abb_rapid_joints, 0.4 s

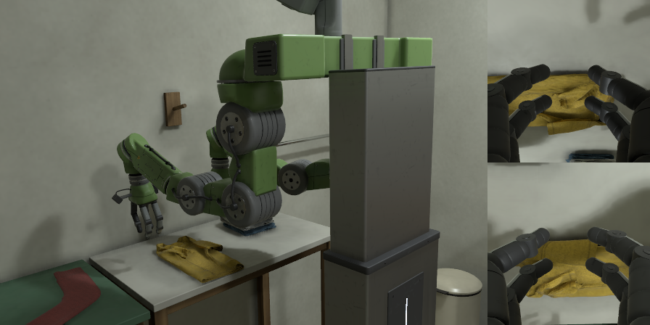R joints -16 10 56 52 113 159 -52, 547 -47 122, -1 5 -100, -100 0 1, 37, tips 19 -26 146, 18 27 146, -18 26 146, -18 -26 146. L joints 6 2 73 38 67 -148 -127, 556 220 123, 0 -10 -99, 100 -7 1, 37, tips 19 27 147, 18 -27 146, -18 -26 146, -18 26 146. Torso joints 681. Base. Camera -649 823 579, 76 -62 -20, -64 -77 -4
T_ROB_R: MoveAbsJ [-16.4,9.9,55.9,51.8,113.3,159.1,-52.0], vmax, fine, tool0;
T_ROB_R: g_MoveTo 37.2;
T_ROB_R: Set_thumb [18.6,-26.4,146.3];
T_ROB_R: Set_index [18.4,26.8,146.4];
T_ROB_R: Set_middle [-18.4,26.3,146.2];
T_ROB_R: Set_ring [-18.4,-26.4,146.2];
T_ROB_L: MoveAbsJ [5.8,2.2,72.8,37.7,66.9,-148.4,-126.8], vmax, fine, tool0;
T_ROB_L: g_MoveTo 37.4;
T_ROB_L: Set_thumb [18.8,26.6,146.6];
T_ROB_L: Set_index [18.4,-26.8,146.4];
T_ROB_L: Set_middle [-18.4,-26.4,146.3];
T_ROB_L: Set_ring [-18.4,26.2,146.2];
Set_torso [681.5];
Set_base [0.0,0.0,0.0];

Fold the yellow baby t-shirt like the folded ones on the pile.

T_ROB_R: MoveAbsJ [-19.2,6.9,52.7,56.6,114.6,156.1,-49.5], vmax, fine, tool0;
T_ROB_R: Set_thumb [18.7,-26.9,146.4];
T_ROB_R: Set_index [18.4,27.2,146.0];
T_ROB_R: Set_middle [-18.4,26.6,146.0];
T_ROB_R: Set_ring [-18.4,-26.2,146.3];
T_ROB_L: MoveAbsJ [0.9,-20.8,75.3,63.5,57.3,-138.0,-129.6], vmax, fine, tool0;
T_ROB_L: g_MoveTo 37.2;
T_ROB_L: Set_thumb [18.8,27.2,146.4];
T_ROB_L: Set_index [18.4,-27.1,146.3];
T_ROB_L: Set_middle [-18.4,-26.3,146.3];
T_ROB_L: Set_ring [-18.4,26.1,146.3];
Set_base [-0.2,0.1,0.0];
